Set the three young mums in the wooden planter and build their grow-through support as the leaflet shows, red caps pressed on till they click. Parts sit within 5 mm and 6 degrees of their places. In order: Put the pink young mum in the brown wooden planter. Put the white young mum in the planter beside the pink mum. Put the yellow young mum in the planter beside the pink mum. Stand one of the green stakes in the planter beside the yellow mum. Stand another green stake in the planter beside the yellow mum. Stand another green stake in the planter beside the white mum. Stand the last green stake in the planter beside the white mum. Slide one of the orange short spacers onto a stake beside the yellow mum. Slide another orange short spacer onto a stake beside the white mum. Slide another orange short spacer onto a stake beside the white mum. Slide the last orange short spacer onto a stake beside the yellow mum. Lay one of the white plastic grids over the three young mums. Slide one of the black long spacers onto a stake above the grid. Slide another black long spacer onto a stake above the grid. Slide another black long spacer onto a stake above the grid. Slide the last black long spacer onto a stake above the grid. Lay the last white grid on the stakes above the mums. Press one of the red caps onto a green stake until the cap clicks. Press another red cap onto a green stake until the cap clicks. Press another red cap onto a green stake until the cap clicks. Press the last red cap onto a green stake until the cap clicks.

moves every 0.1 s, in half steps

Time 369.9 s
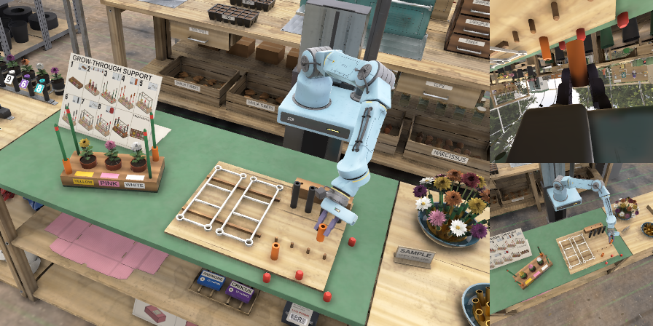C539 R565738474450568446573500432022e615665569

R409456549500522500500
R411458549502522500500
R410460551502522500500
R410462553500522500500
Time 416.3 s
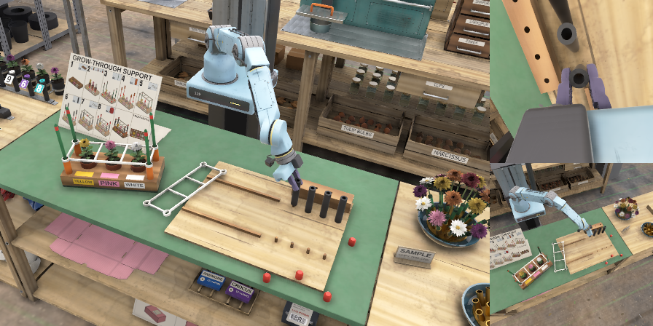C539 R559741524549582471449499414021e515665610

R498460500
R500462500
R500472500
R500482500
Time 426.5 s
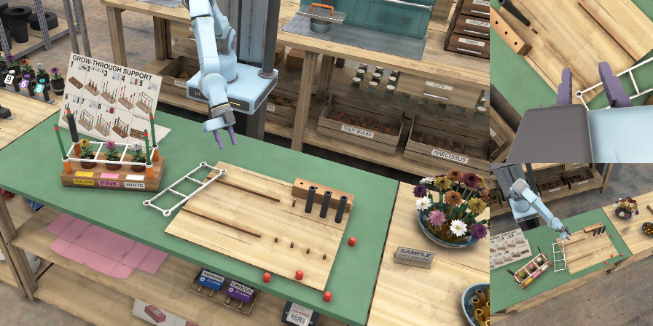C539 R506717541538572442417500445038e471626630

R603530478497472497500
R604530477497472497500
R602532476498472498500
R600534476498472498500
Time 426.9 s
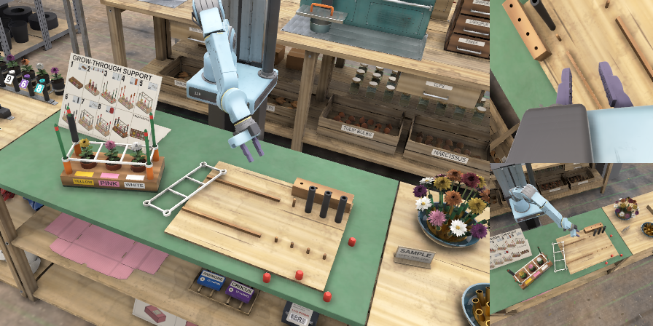C539 R529724536551570451431500428038e481636621

R598534473497472497500
R597536471497474497500e566564462
R595536468498480498500
R591534471498486498500
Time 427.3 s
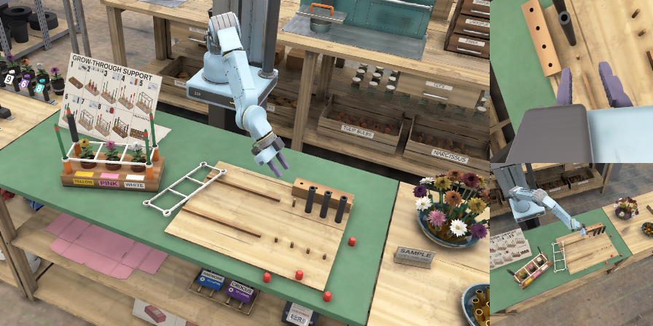C539 R550732530561569460446500416038e495650613

R578532473500492498500
R554522478500496498500
R534514487
R514506493
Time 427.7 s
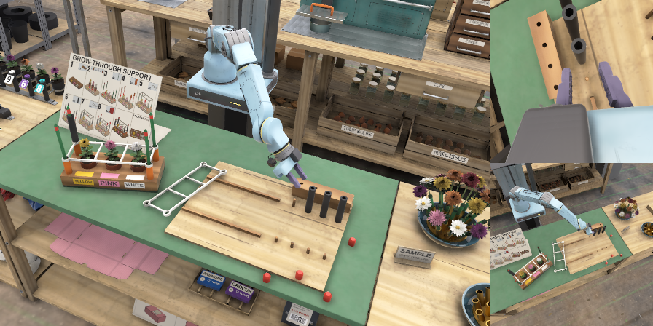C539 R563737525563568463450501414038e505661610

hold
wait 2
R500500500
hold
hold
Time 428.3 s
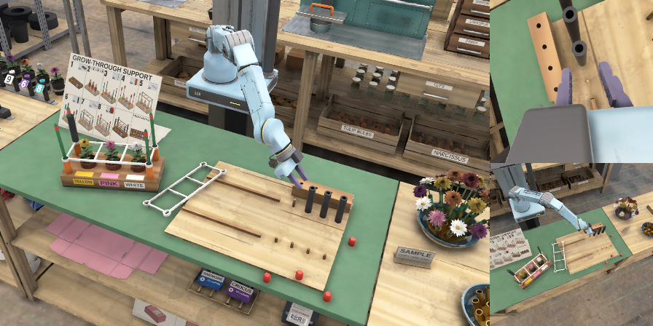C539 R564737525563568463449500414038e505661609

R505506497
R512512492500500502500
R522524485
R529532480498500502500
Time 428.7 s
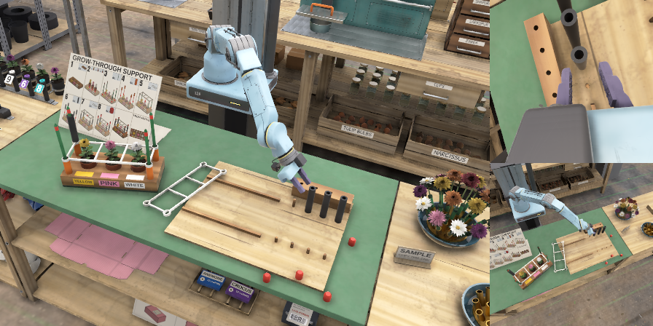C539 R567741523563569463449500414038e508665609

R529534480
R524526485
R515518487500502500500
R509512490
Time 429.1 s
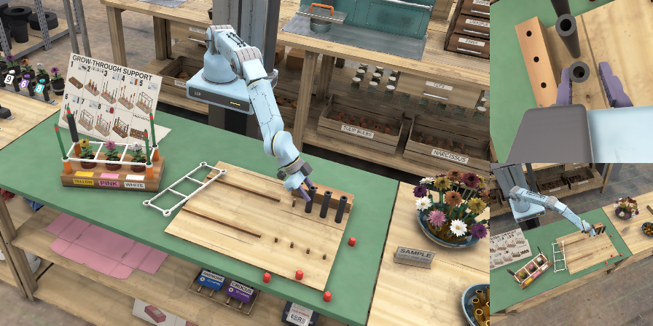C539 R571746519562569462449499414038e513675607

hold
hold
hold
R500500500500500500462
hold
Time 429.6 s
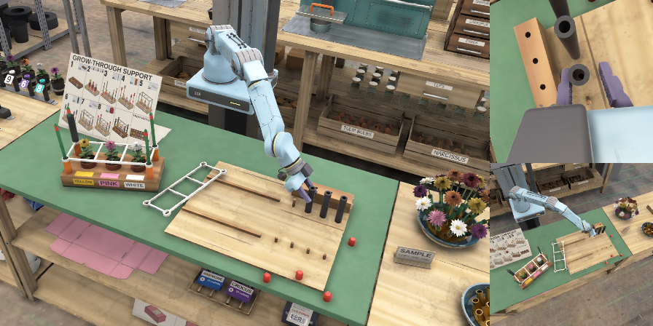C539 R572747519562569462449499414037e514676607

hold
hold
hold
hold
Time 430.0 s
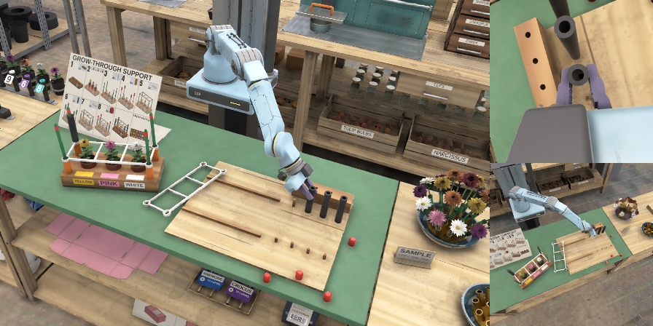C539 R572747519562569462449499414021e514676607

R500498500
R500494500
R498486498
R498474500
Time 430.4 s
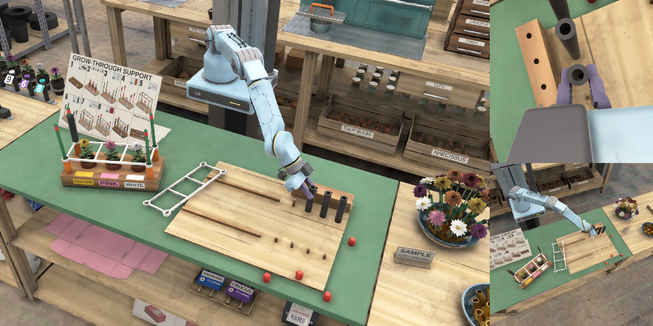C539 R572745519562569462449499414021e514675607

R500462500
R500458500
R500462500
R500474500
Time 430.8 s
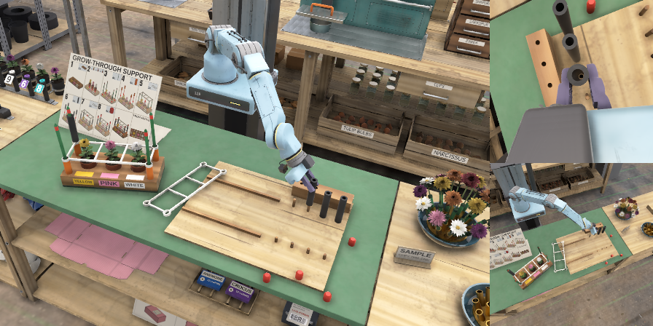C539 R572737519562569462449499414021e514670609

R500484500
R500494500
hold
hold
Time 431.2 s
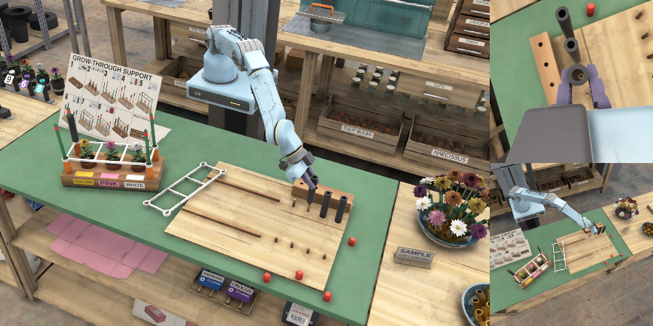C539 R571735519562569462449499414021e514668609

R492492498
R482480498
R464462496
R449446497
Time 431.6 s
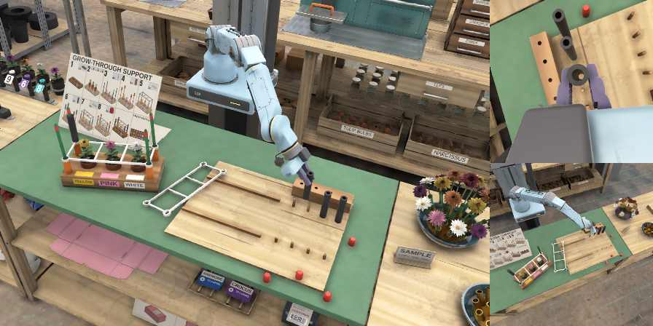C539 R566729518562569462449499414021e512665610

R435432495500504500500
R428428494500510500500e471438518
R424426493500518500500
R422428492500524500500
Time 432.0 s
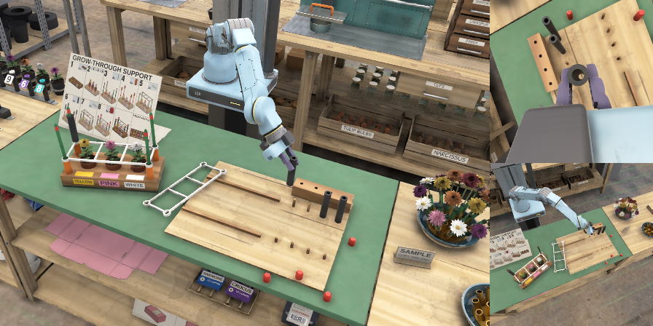C539 R550713517558568456440499420021e505651613

R415430493500530500500
R415434495500534500500
R411438496500536500500
R408442497500536500500
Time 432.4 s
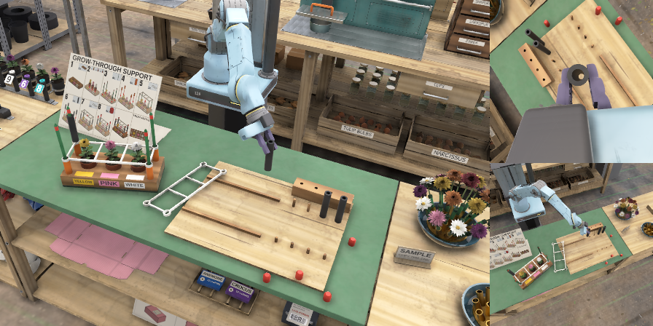C539 R531699516545568442422499438021e500637621

R406446497500536500500
R404450499500536500500
R399454502500536500500
R397460503500536500500
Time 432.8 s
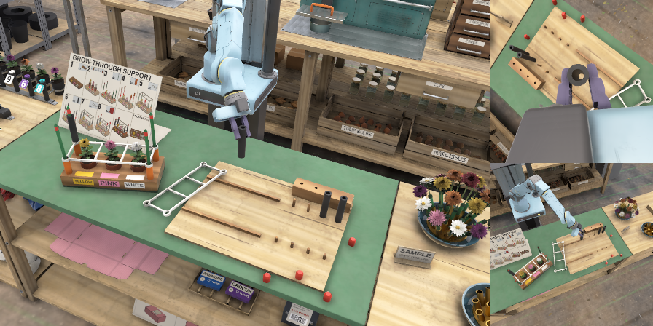C539 R509688516528568432408500461021e497628628

R396466505500538500500e505476524
R396470507500538500500e508482520
R395472509500536500500
R389476510500536500500
